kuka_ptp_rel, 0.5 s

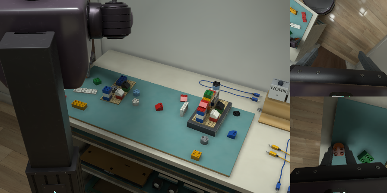R joints 70 4 -100 48 -68 -8 -31, 542 -39 35, 0 -1 -100, -25 -97 1, 30. L joints -12 138 20 106 -76 45 126, 433 354 455, 0 0 -100, 0 100 0, 110. Torso joints 834. Base. Camera -922 -262 991, 80 -5 -60, -5 -100 1

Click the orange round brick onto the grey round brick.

R: PTP_REL {A1 2.21, A2 17.97, A3 2.84, A4 27.99, A5 -4.14, A6 -4.88, A7 12.93}
R: GRIP(20.3)
L: PTP_REL {A1 -0.02, A2 -0.12, A3 0.04, A4 0.21, A5 0.09, A6 -0.17, A7 0.21}
SET_torso({t1 1.2})
